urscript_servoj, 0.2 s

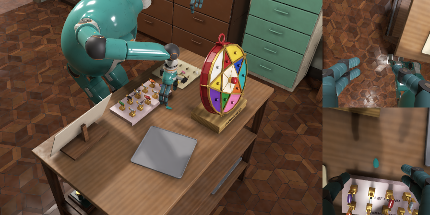R joints 135 73 -105 100 -71 75 -44, 533 -227 85, 0 1 -100, 5 -100 -1, 98, tips 0 -59 146, 12 55 146, -12 56 147. L joints 111 115 -57 121 -62 102 -50, 362 379 211, 0 -1 -100, 2 -100 1, 60, tips 0 39 145, 12 -38 146, -12 -38 146. Torso joints 365. Base. Camera 1063 -1255 1090, -35 64 -68, 87 50 2
servoj([2.3488, 1.2747, -1.8395, 1.7475, -1.2316, 1.3151, -0.7604]) # right
rq_move(58) # right
set_thumb([0.000, -0.059, 0.146]) # right
set_index([0.012, 0.055, 0.146]) # right
set_middle([-0.012, 0.056, 0.147]) # right
servoj([1.9306, 2.0013, -0.9969, 2.1169, -1.0781, 1.7844, -0.8718]) # left
rq_move(134) # left
set_thumb([0.000, 0.039, 0.145]) # left
set_index([0.012, -0.038, 0.146]) # left
set_middle([-0.012, -0.038, 0.146]) # left
set_torso([0.365])
set_base([0.000, 0.000, 0.0000])

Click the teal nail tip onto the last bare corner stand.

servoj([2.3433, 1.2735, -1.8405, 1.7491, -1.2361, 1.3092, -0.7587]) # right
rq_move(90) # right
set_thumb([0.000, -0.053, 0.146]) # right
set_index([0.012, 0.042, 0.144]) # right
set_middle([-0.012, 0.045, 0.147]) # right
set_middle([-0.012, -0.039, 0.146]) # left
